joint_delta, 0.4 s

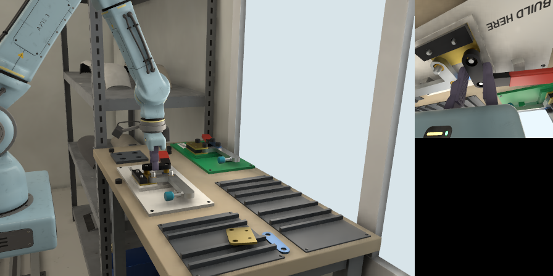R joints -11 27 -5 130 0 26 3, 442 47 42, 2 1 -100, 15 99 1, 25. Torso joints 529. Base. Camera 160 -897 352, 41 88 -24, 91 -42 3

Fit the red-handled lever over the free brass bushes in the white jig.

R506517507505512472502475 B500500500
